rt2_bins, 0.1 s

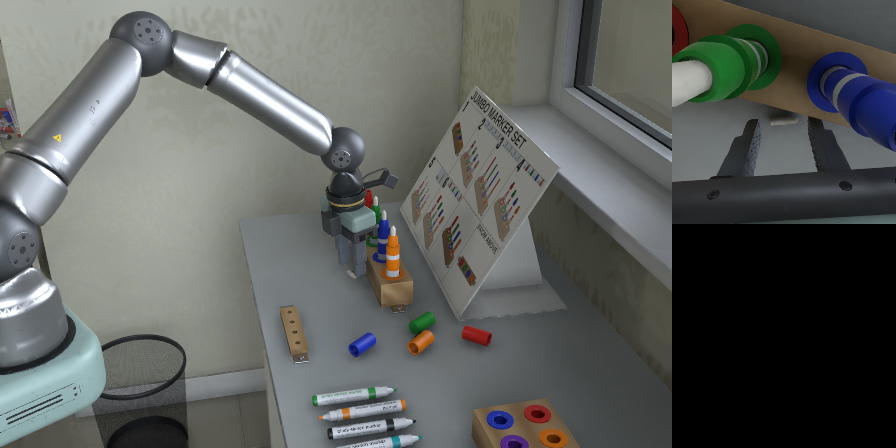R 612 -75 30, 7 -1 -100, -13 -99 0, 42. Base. Camera -209 -1051 763, 56 69 -46, 77 -64 -2

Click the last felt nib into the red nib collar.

0 128 128 124 128 128 128 157 128 128 128
